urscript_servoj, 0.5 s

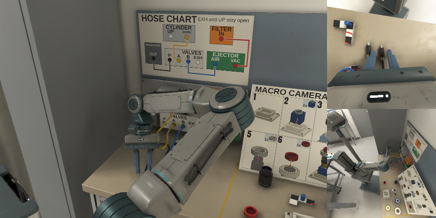R joints 8 67 82 112 -50 91 -120, 325 260 880, -31 -32 -90, -62 78 -7, 30. Torso joints 467. Base. Camera -175 -371 1490, 62 65 -43, 71 -70 -4
servoj([0.1360, 1.1692, 1.4287, 1.9465, -0.8743, 1.5916, -2.1008])
rq_move(187)
set_torso([0.467])
set_base([0.000, 0.000, 0.0000])

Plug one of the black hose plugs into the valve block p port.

servoj([0.1299, 1.1843, 1.4053, 1.9515, -0.8962, 1.5716, -2.1001])
set_base([0.000, 0.000, 0.0001])
